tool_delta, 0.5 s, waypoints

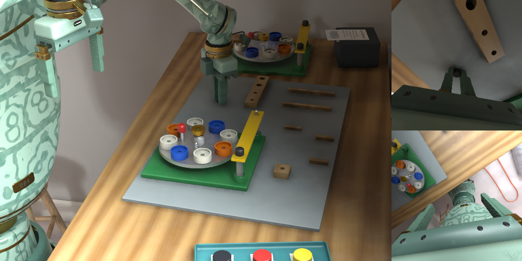R -233 500 1050, 0 100 0, -57 0 -82, 110. L 33 772 1473, 0 100 0, 43 0 -90, 17. Base. Camera 794, -2 51 86, 100 4 0

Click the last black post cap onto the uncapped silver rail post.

R500500500 L498522472500500500493 B500500500
